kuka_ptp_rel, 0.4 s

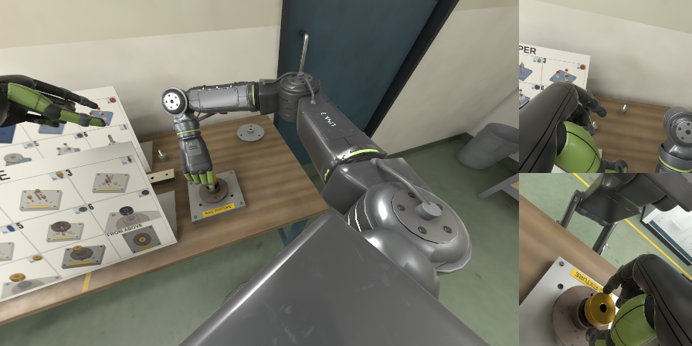R joints 91 30 -96 80 127 -99 -110, 426 -129 1000, -1 0 -100, -95 32 1, 30, tips 15 15 124, 15 78 126, 6 44 75, -10 40 66, -21 39 59. L joints 91 39 -64 105 75 -63 85, 524 16 1235, 0 -73 -69, -100 -1 0, 40, tips 15 -9 124, 15 -85 125, 6 -43 74, -10 -40 66, -22 -39 59. Torso joints 459. Base. Head -39 51. Camera 85 -47 1422, 49 -40 -78, -63 -78 0

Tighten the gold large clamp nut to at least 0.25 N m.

R: PTP_REL {A1 -0.04, A2 -0.50, A3 -0.02, A4 -0.30, A5 -0.35, A6 -0.64, A7 -0.91}
R: GRIP(28.9)
R: SET_thumb({thumb_x 0.1, thumb_y 2.4, thumb_z 0.0})
R: SET_index({index_x 0.0, index_y -2.9, index_z 0.0})
L: PTP_REL {A1 -0.14, A2 0.06, A3 -0.01, A4 0.00, A5 -0.04, A6 0.10, A7 -0.07}
